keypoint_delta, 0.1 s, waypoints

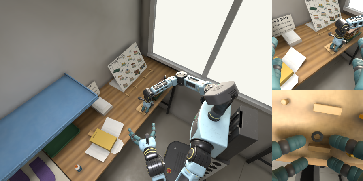R 82 1228 764, 0 100 -1, 47 1 88, 26, tips 19 -21 109, 19 21 109, -19 21 109, -19 -21 109. L 21 828 381, -23 32 92, 97 1 24, 112, tips 19 66 131, 19 -66 131, -19 -66 131, -19 66 131. Base. Camera 1231, -1 78 62, 100 1 0

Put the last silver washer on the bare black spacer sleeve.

R501501499500501506496501498t500500500i500500500m500500500r500500500 L500500500501500501501500501 B499499500
